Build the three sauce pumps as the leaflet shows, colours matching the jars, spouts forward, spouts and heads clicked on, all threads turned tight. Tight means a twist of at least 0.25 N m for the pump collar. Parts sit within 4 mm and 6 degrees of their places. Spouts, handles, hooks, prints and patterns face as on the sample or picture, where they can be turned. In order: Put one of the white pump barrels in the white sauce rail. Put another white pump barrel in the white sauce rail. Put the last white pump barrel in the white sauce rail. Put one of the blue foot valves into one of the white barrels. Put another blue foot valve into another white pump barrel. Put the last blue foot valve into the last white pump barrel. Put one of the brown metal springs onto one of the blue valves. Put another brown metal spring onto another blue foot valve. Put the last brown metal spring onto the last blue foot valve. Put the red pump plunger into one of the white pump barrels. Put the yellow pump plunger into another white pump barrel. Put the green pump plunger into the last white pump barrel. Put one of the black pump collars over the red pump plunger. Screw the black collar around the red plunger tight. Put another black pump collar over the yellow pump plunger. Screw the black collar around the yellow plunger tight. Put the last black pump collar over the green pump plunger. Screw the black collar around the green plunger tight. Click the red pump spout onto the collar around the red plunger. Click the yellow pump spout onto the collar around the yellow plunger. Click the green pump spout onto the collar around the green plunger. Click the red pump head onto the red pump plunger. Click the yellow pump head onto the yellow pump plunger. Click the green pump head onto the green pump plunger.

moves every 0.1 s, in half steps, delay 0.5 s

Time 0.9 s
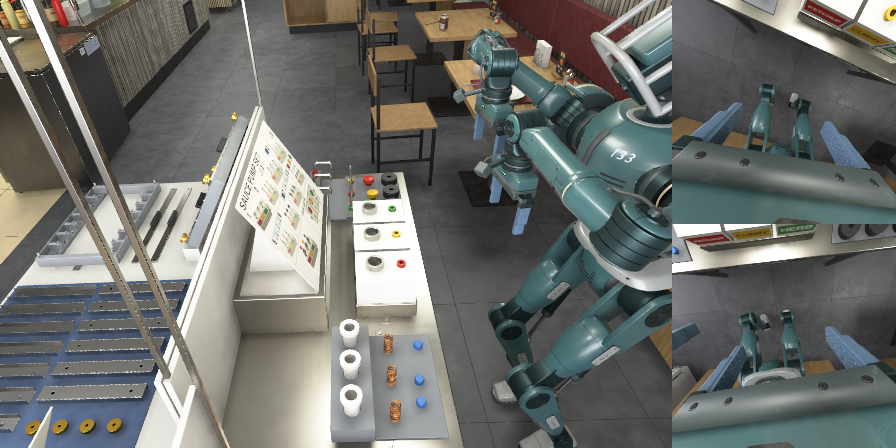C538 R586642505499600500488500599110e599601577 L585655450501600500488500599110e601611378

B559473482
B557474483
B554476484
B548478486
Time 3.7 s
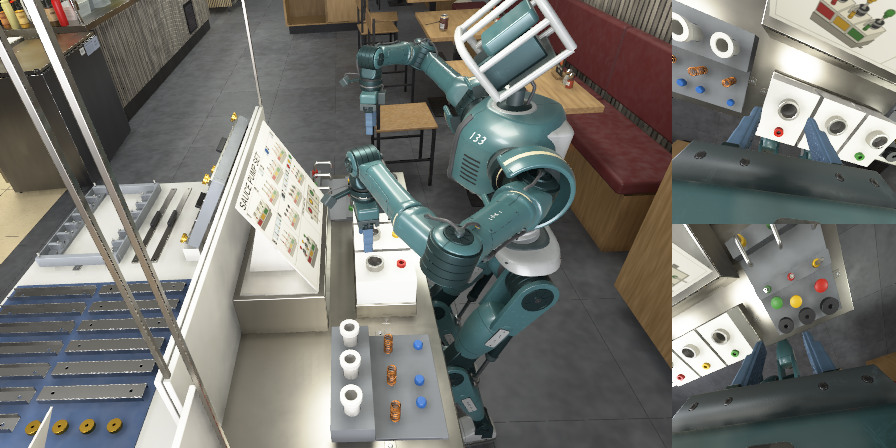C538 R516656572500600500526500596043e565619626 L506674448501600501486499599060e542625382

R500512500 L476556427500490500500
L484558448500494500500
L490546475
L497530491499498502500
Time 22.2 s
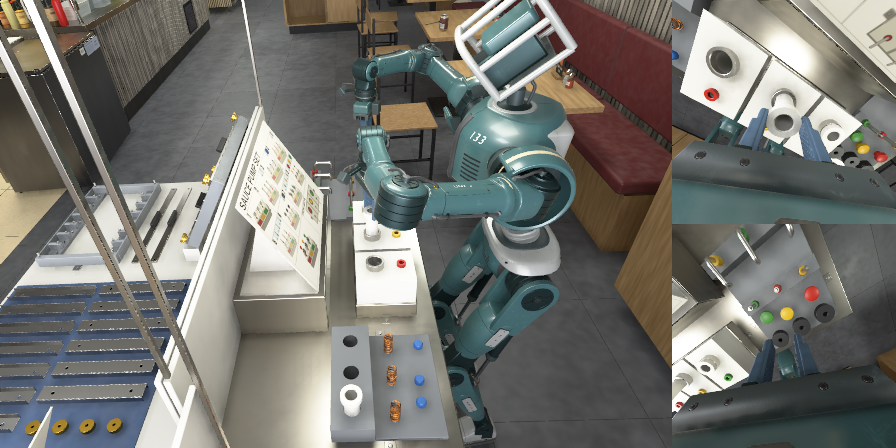C538 R514666579500600500535500594027e569623628 L514681488501600500464501593043e521619414

L500502500
hold
hold
L502502501500500500517
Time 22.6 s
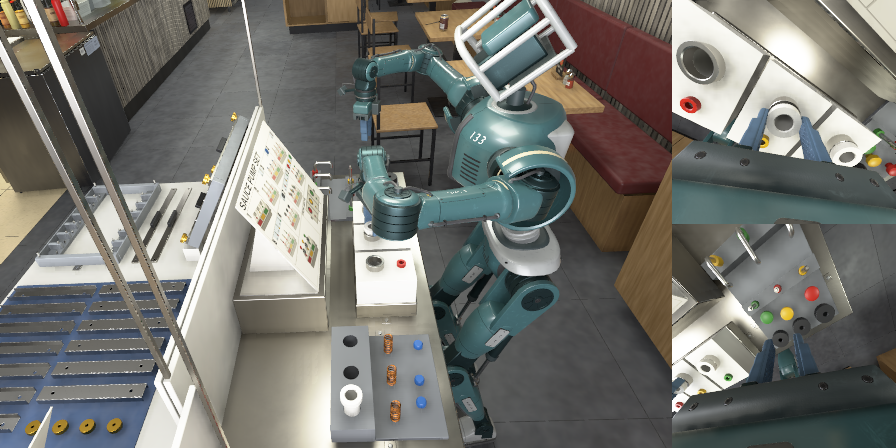C538 R514666579500600500535500594027e569623628 L514691488501600499464501593043e520623415

hold
hold
hold
L498492499
L498476499
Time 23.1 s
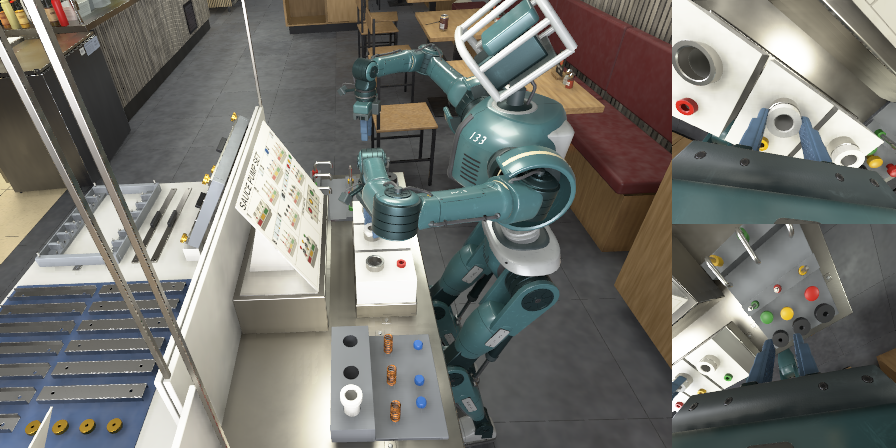C538 R514666579500600500535500594027e569623628 L514691488501600500464500593049e520623415

L498460492
L495452478
L492462451
L486484423500498500500
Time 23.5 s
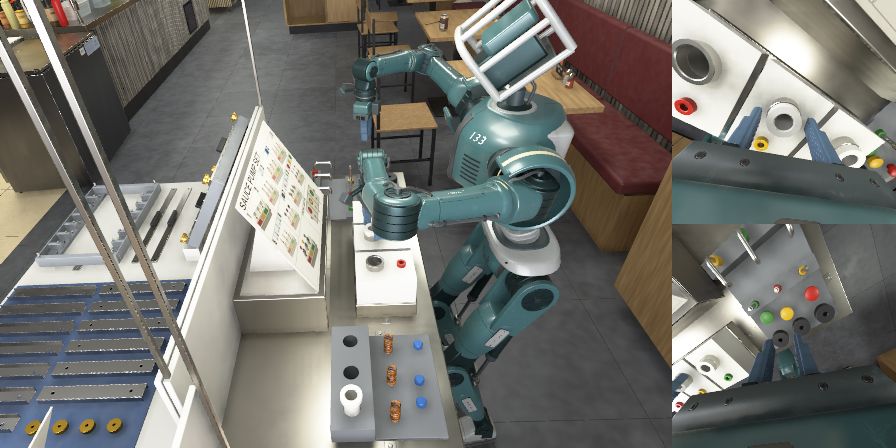C538 R514666579500600500535500594027e569623628 L514691488501600500465501594060e520623415

L480500403
L480506393e553508413
L481508391498498499500e559506419
L481506394
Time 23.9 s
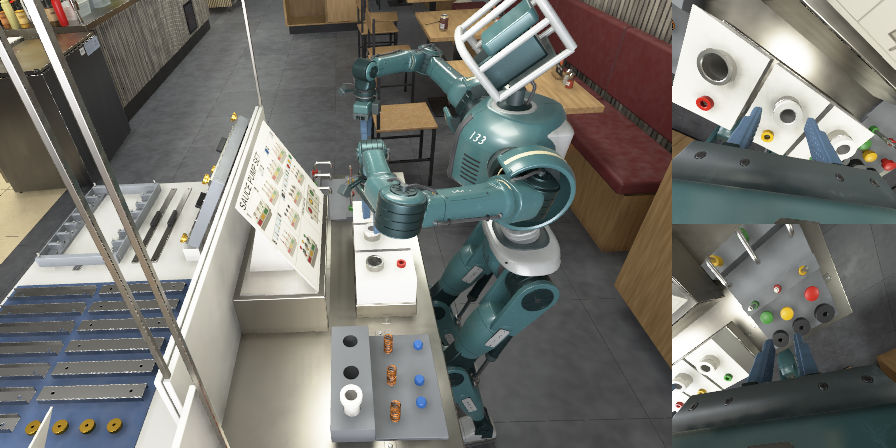C538 R514666579500600500535500594027e569623628 L513683485501600500465500594060e521620412

L482508392
L481508391500498500500
L479510390
L480508393497498501500
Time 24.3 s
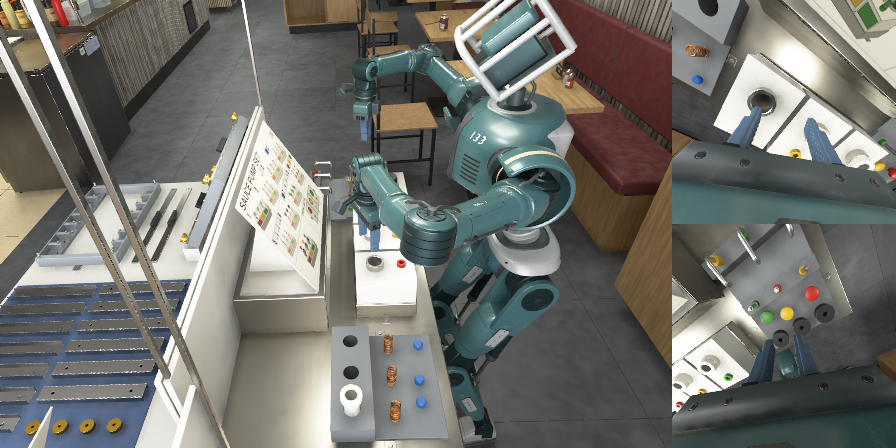C538 R514666579500600500535500594027e569623628 L510683464501600500464500593060e531621395

L480508393497498501500
L481510394498498499500e554508469
L481510391500498500500
L481508391500498500500
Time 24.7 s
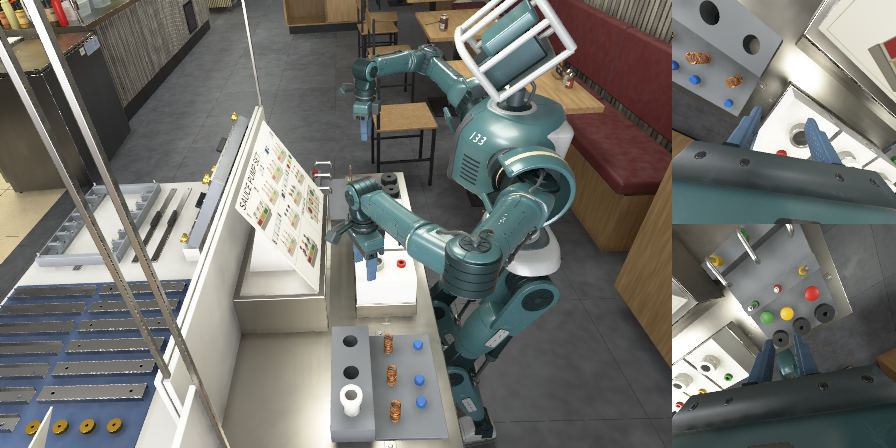C538 R514666579500600500535500594027e569623628 L506685440501600501462499593060e546624379

L481510391498498499500
L480508393497498501500
L480508393499498502500
L481510394500498500500
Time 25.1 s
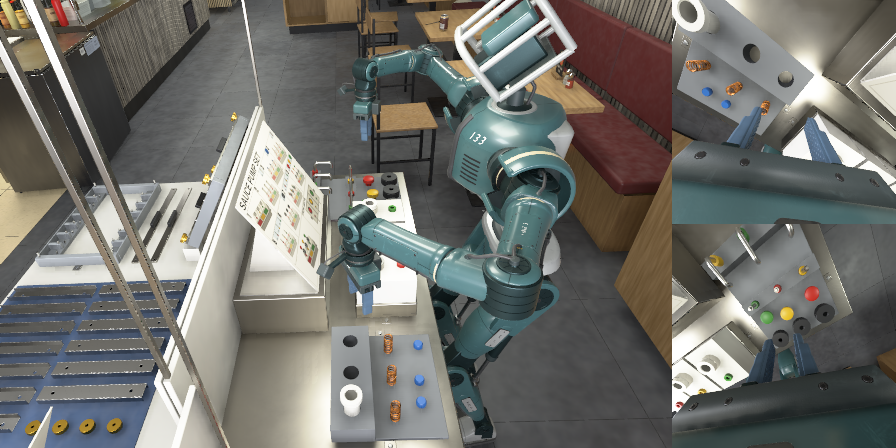C538 R514666579500600500535500594027e569623628 L502687417501600501461500592060e559628371

L484520405
L486534423498498499500
L492538451
L495532478499498502500
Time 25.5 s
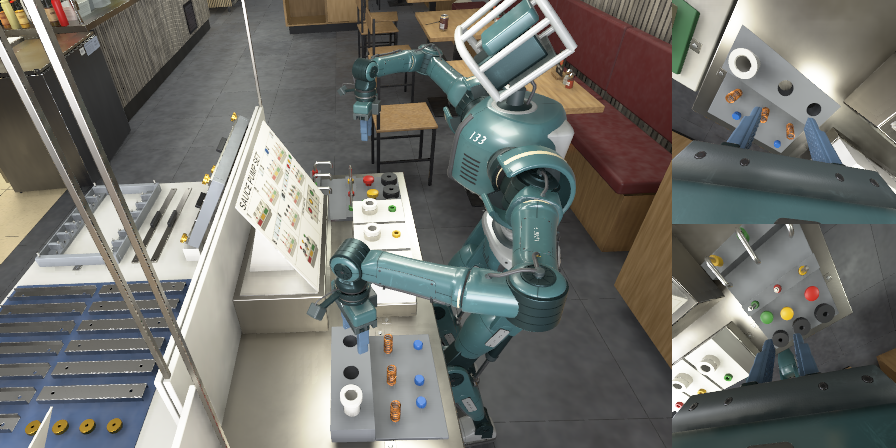C538 R514666579500600500535500594027e569623628 L498689391500600501460499591060e569631367

L499520494
L500508500
hold
hold
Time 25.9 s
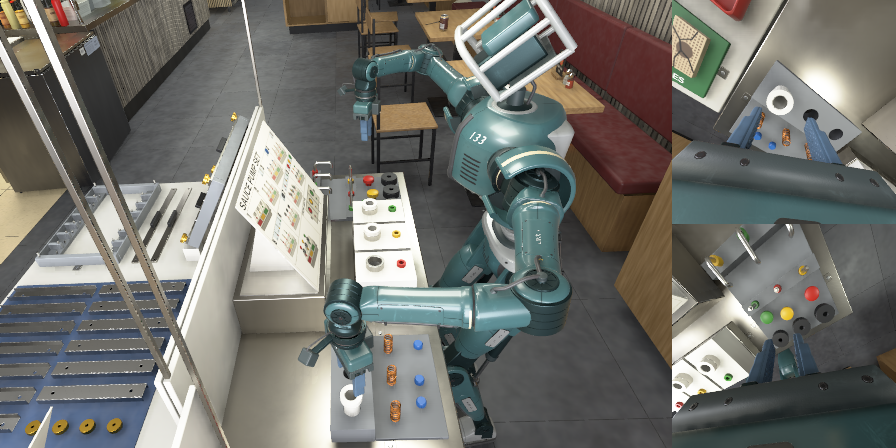C538 R514666579500600500535500594027e569623628 L495695374501600501458500591060e569632367

hold
hold
L499514502
L501528503e495498504
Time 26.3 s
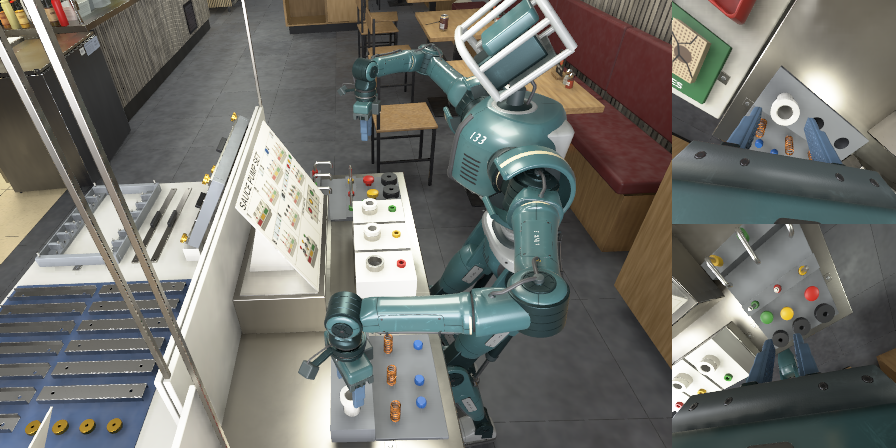C538 R514666579500600500535500594027e569623628 L495698373500600501458499591060e569633367

L501534503
L501530503
L502524501
L499514502
hold
L500502500
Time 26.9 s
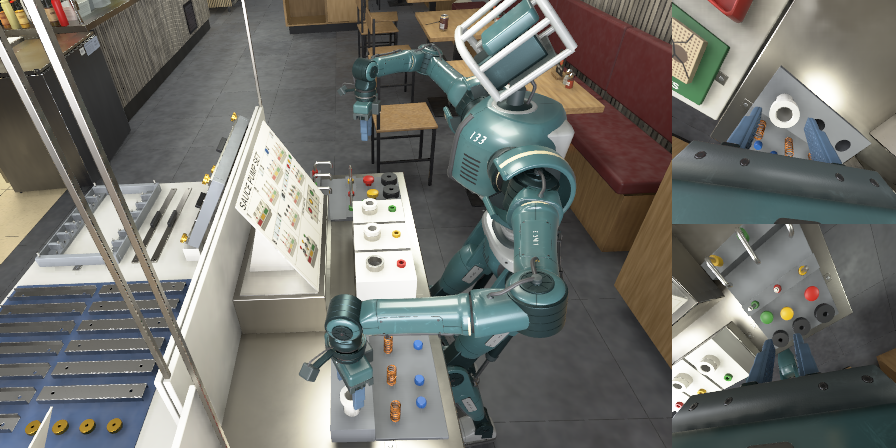C538 R514666579500600500535500594027e569622628 L495701374500600501458500591060e568633367

L500500500500500500460
L500500500500500500460
L500500500500500500460
hold
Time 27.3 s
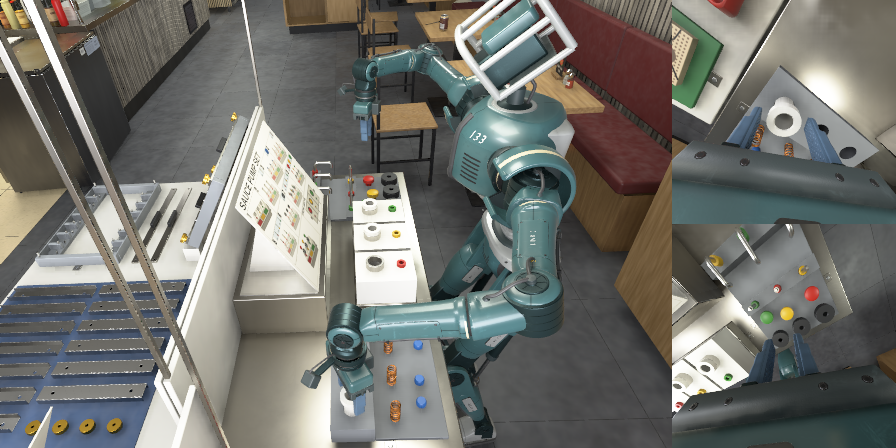C538 R514666579500600500535500594027e569623628 L495706374500600501458500591060e567634367

hold
L500500500500500500460
L500500500500500500460
L500500500500500500490
L500496500500500500490
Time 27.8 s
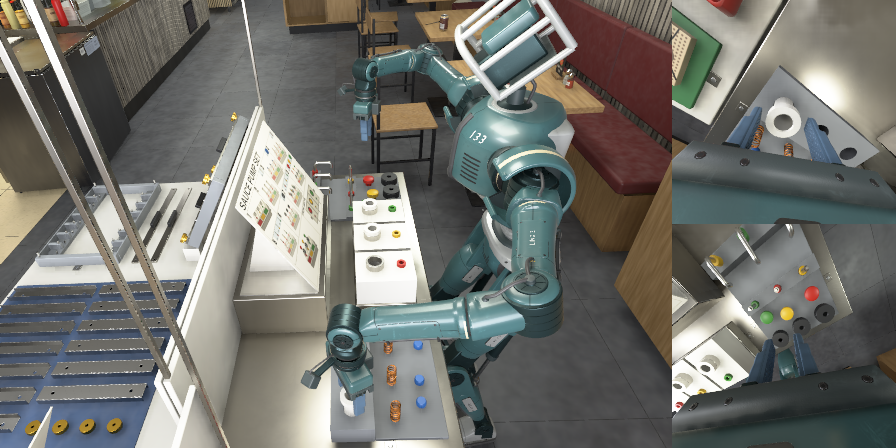C538 R514666579500600500535500594027e569623628 L495706374500600501458500591056e567634367

L500482500500500500490
L500464500
L500442500
L501424503
L503418514
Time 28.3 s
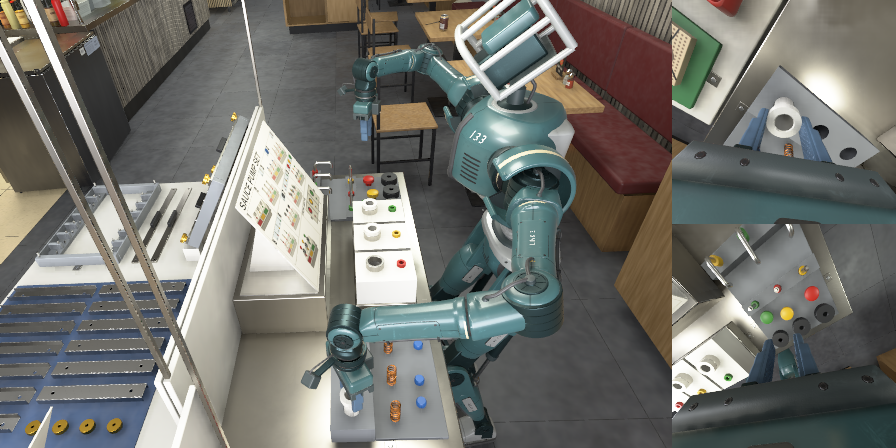C538 R514666579500600500535500594027e569623628 L495706374501600501458500591043e567634367

L506424530
L514442562
L518458589
L523466599e492486504
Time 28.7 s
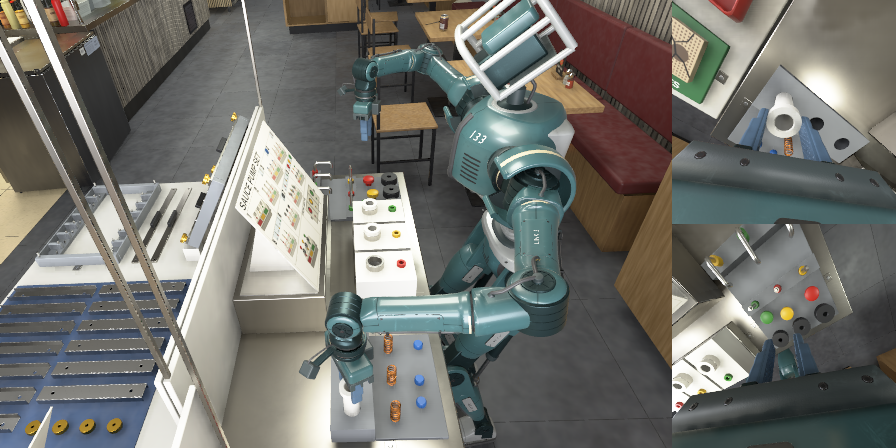C538 R514666579500600500535500594027e569623628 L495696374500600501458499591043e569633367

L524466602502502501500e486480507
L524466602e480486508
L522466601501502498500e471484512
L524468602e462478518
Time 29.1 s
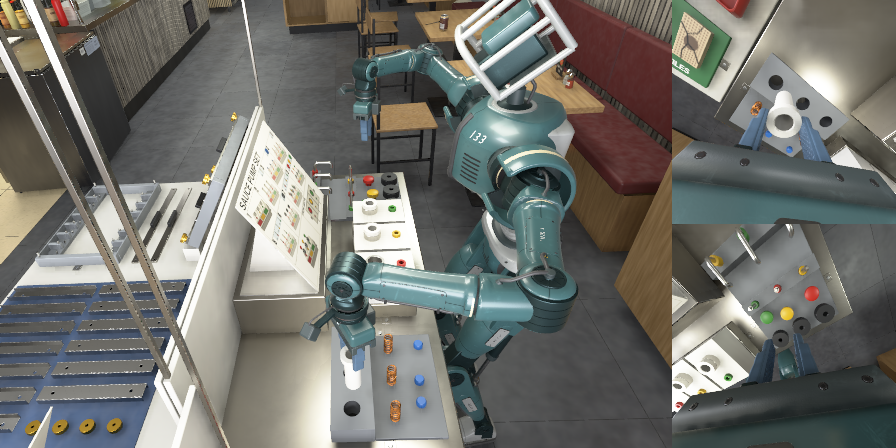C538 R514666579500600500535500594027e569623628 L497682384500600500458500591043e570630366

L524466602
L524466602
L522466601502502501500
L522466601
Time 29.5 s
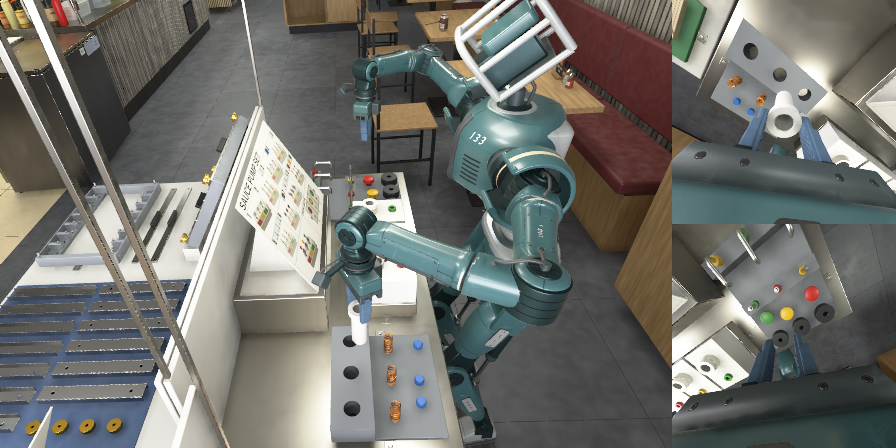C538 R514666579500600500535500594027e569623628 L503674408500600500459500591043e565626368

L522466601e447462544
L521470598501502498500e448458550
L521478591
L517500572
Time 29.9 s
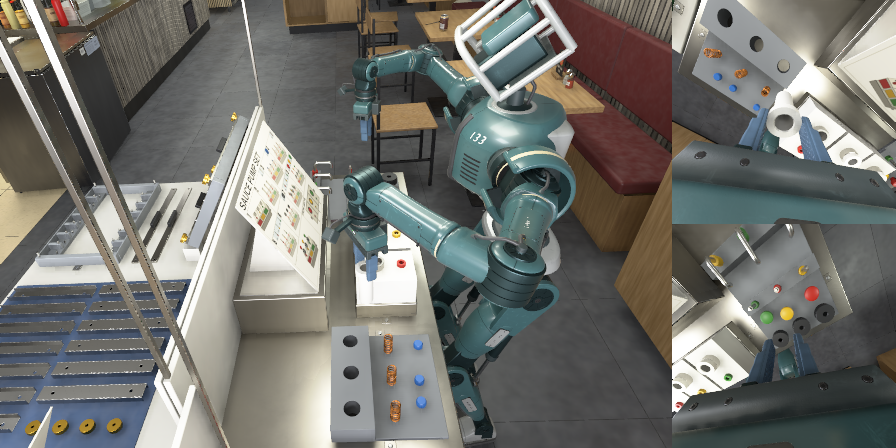C538 R514666579500600500535500594027e569623628 L507667428501600500459501591043e558622372

L513524549
L505532525
L502526508502502501500
L500514500
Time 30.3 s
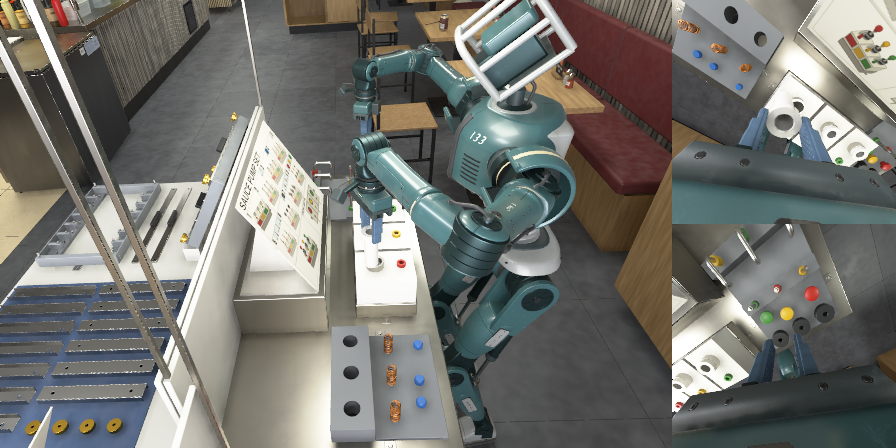C538 R514666579500600500535500594027e569623628 L511660449501600500461501592043e546614381

hold
hold
L500500500
hold
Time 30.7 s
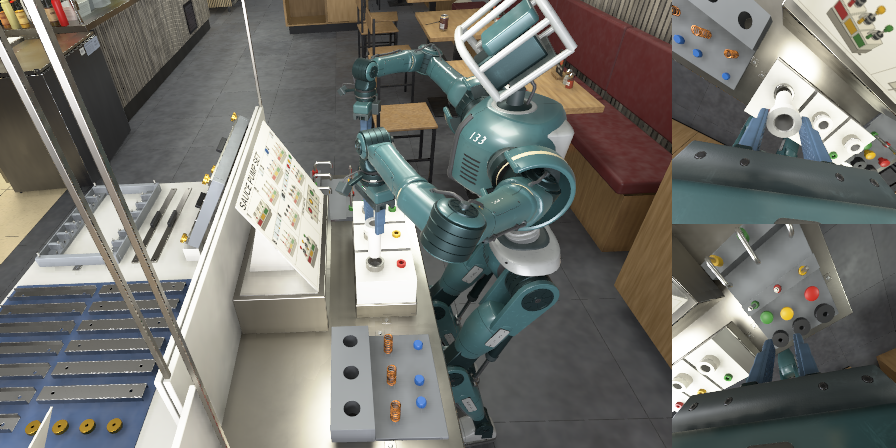C538 R514666579500600500535500594027e569623628 L513665458501600500461501592043e539613388

hold
L500508500
L502516501
L502520501
L502520501
L500518500
L500514500
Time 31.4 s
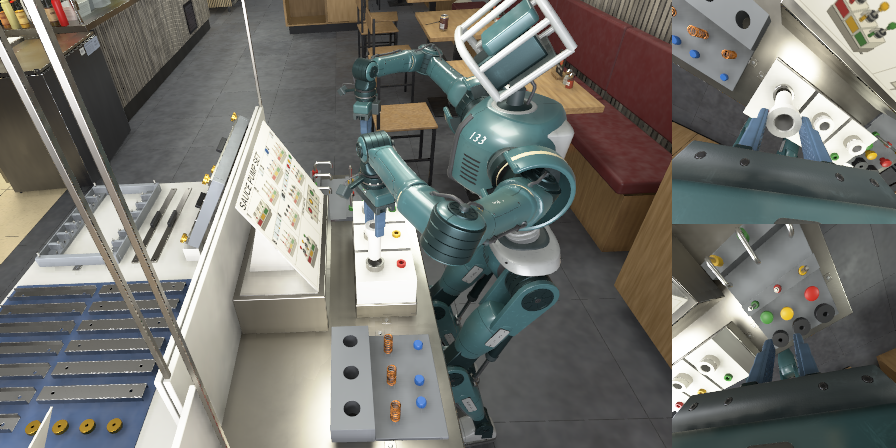C538 R514666579500600500535500594027e569623628 L514667458501600500462500592043e539614388

L500508500
hold
hold
L500514500
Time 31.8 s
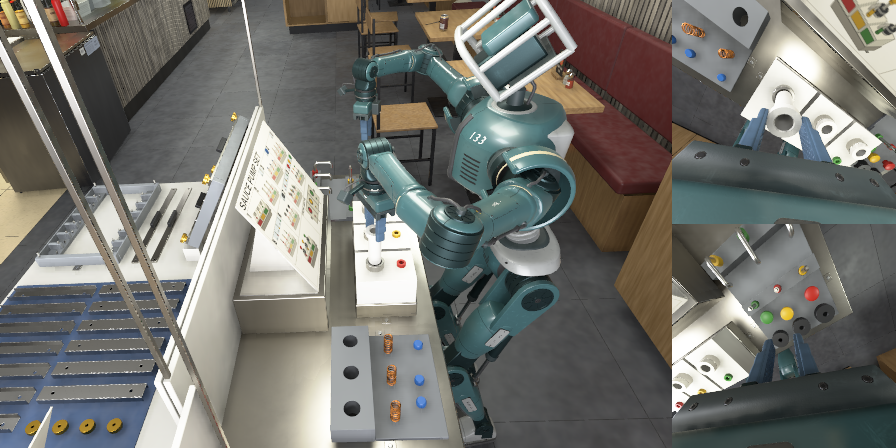C538 R514666579500600500535500594027e569623628 L514670458501600500462500592043e539616388

L500532500
L500554500e494516501
L500568500
L502566501
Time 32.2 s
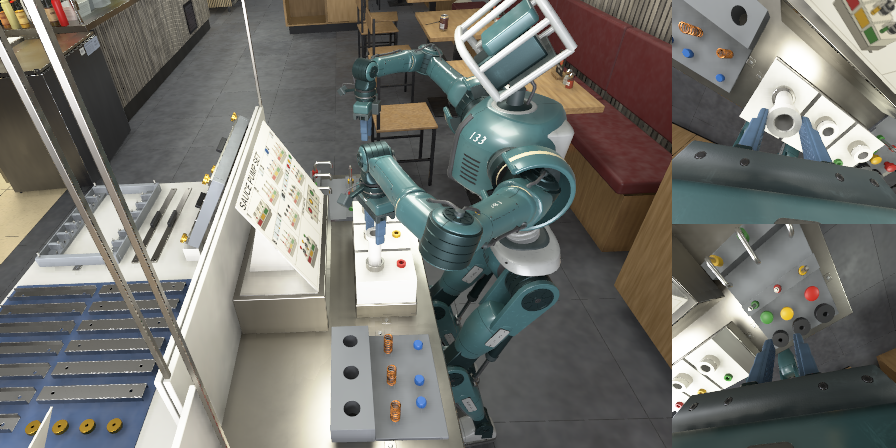C538 R514666579500600500535500594027e569623628 L514672458501600500462500592043e538617387

L502556501
L500538500
L500522500
hold
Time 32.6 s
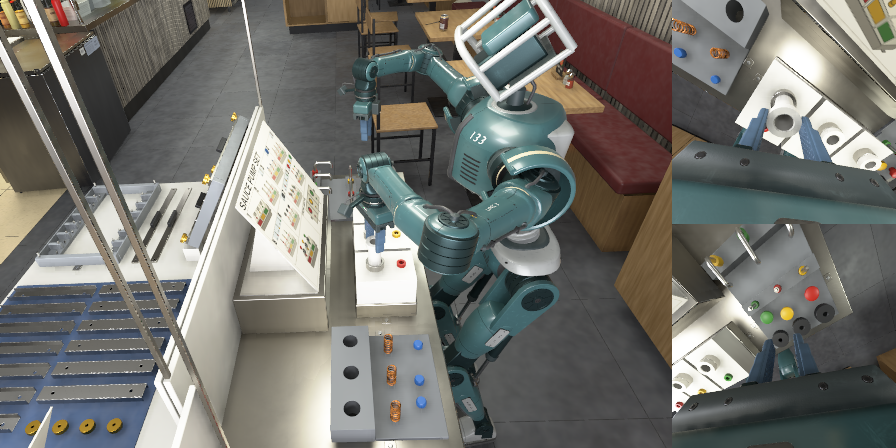C538 R514666579500600500535500594027e569623628 L514680458501600500461500592043e538619387

hold
L500502500500500500517
hold
hold
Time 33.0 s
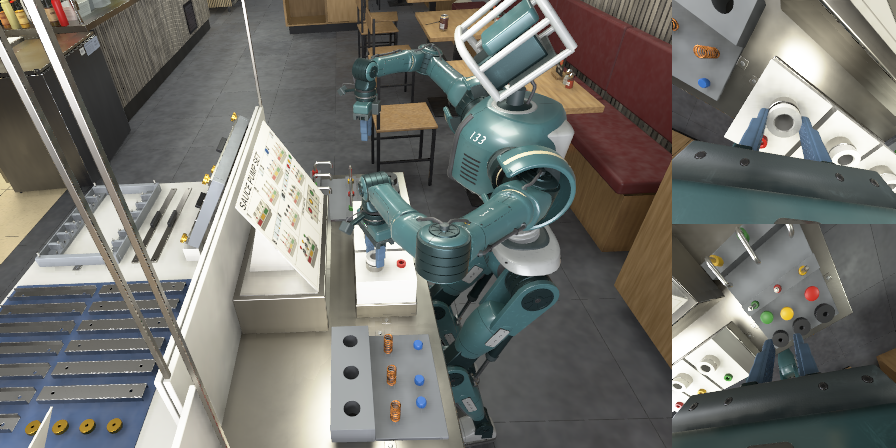C538 R514666579500600500535500594027e569623628 L514691458501600500461500592043e536624388

hold
L500498500
L500486500
L501470498500500500474
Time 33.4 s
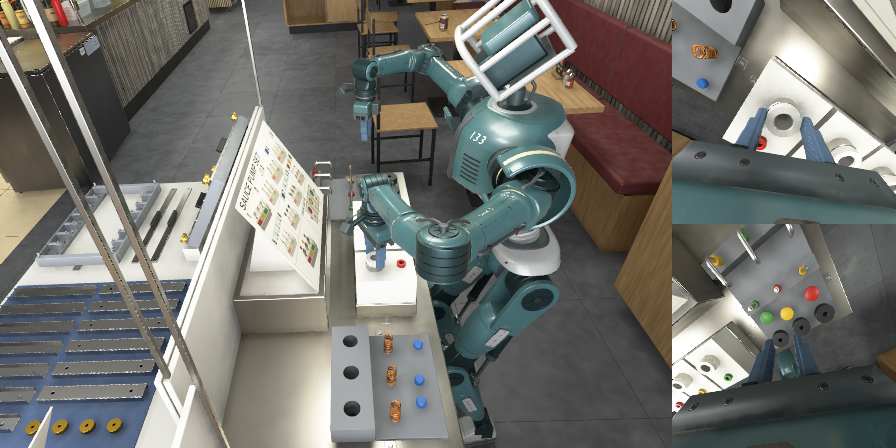C538 R514666579500600500535500594027e569623628 L514692458501600500461500592053e536625388

L507458490
L512454479
L523470455500502500500
L534492434500504500500e564504444
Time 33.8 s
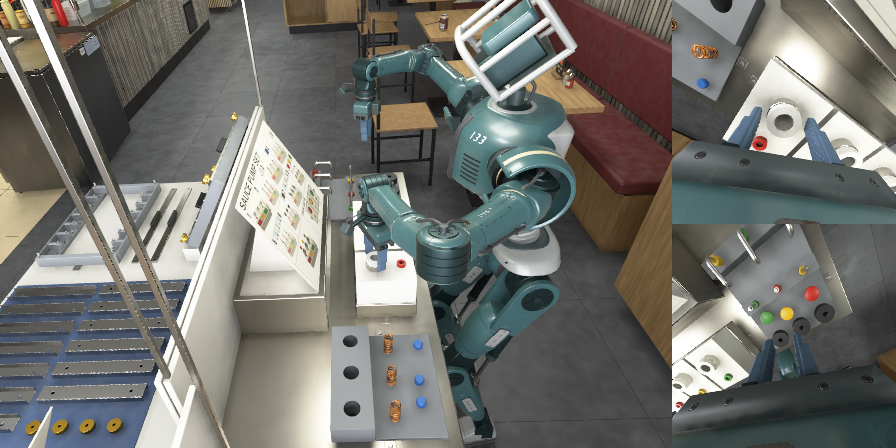C538 R514666579500600500535500594027e569623628 L514691458501600500461500592060e536625388

L544512419500504500500e582512437
L546520413498504499500e592526436
L545528414498504499500e598536443
L544536416500504500500
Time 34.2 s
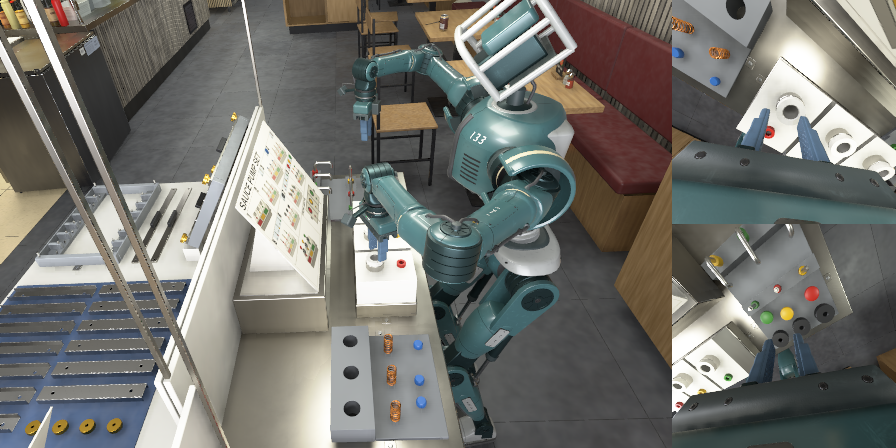C538 R514666579500600500535500594027e569623628 L517682453500600500462500592034e542622383

L544546419500504500500
L541554427498506499500
L530570443498506499500
L520582463498504499500
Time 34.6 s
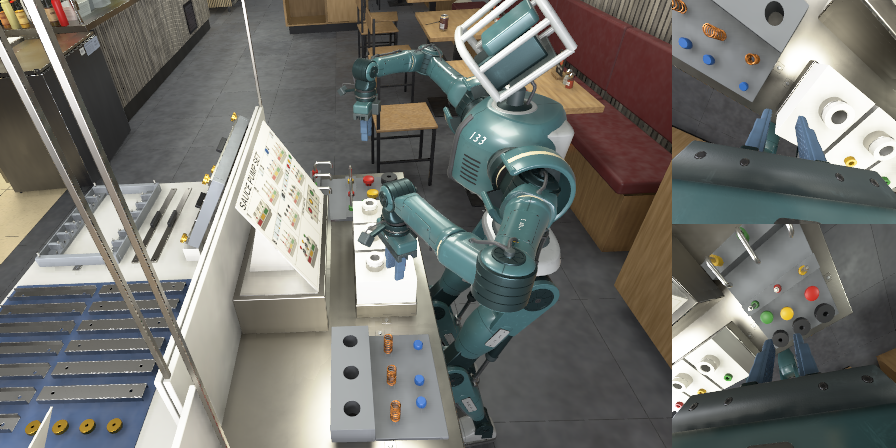C538 R514666579500600500535500594027e569623628 L525685438500600500465500594034e556625372

L512582479500504500500
L506568492
L501548498500502500500
L499528502
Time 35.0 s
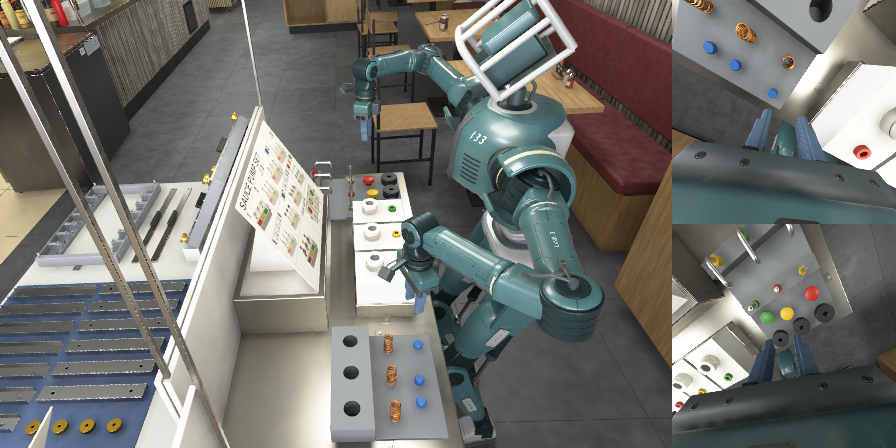C538 R514666579500600500535500594027e569623628 L534696421500600501468500595034e580633364

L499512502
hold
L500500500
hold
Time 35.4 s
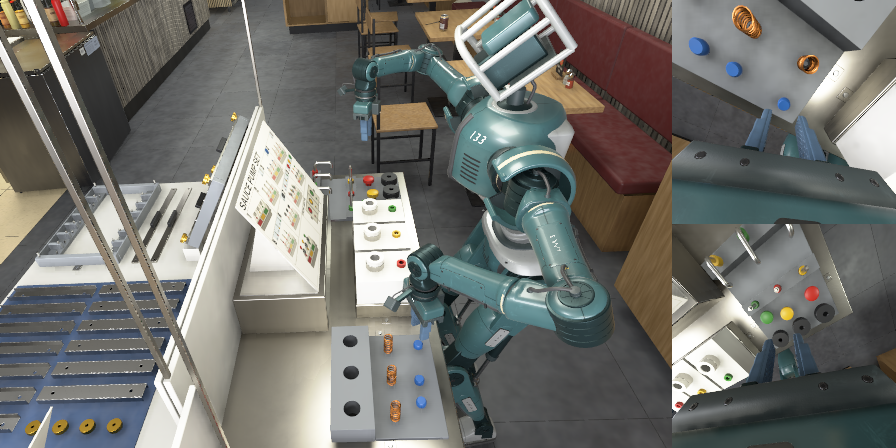C538 R514666579500600500535500594027e569623628 L537712417501600501470500595034e585636363

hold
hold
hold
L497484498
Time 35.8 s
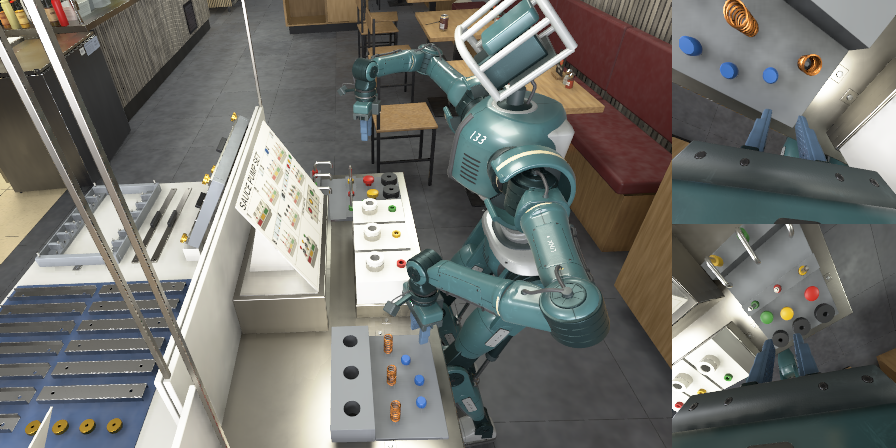C538 R514666579500600500535500594027e569623628 L536715418501600501471500596034e583636364

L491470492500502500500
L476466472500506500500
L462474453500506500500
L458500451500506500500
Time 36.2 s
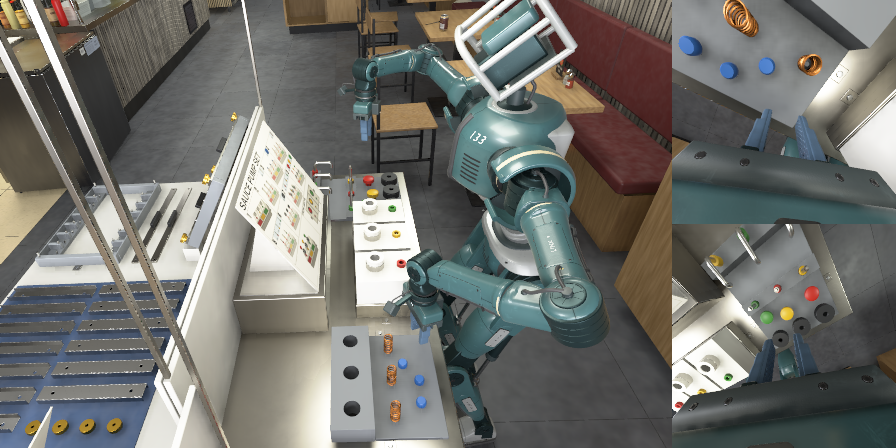C538 R514666579500600500535500594027e569623628 L536715418501600501471500596034e583636364

L464528460498506499500
L479534477498506499500
L492526490
L499514497
